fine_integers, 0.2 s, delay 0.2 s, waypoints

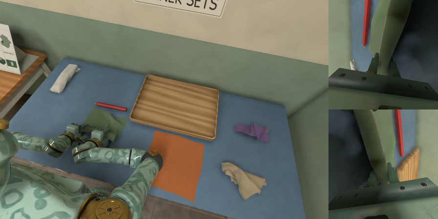R 426 0 41, 77 0 -64, 64 0 77, 24. L 425 127 35, 77 0 -63, -63 -2 -77, 24. Base. Camera 136 -342 874, 53 8 -85, 24 -97 5
42617,-14,4072,16960,17004,7925,2369,42510,12731,3508,-17092,16859,-8122,2388,0,0,0

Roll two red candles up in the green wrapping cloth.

42812,34,4072,17509,17515,7424,1887,42461,12627,3374,-17627,17418,-7407,1883,3,51,-1
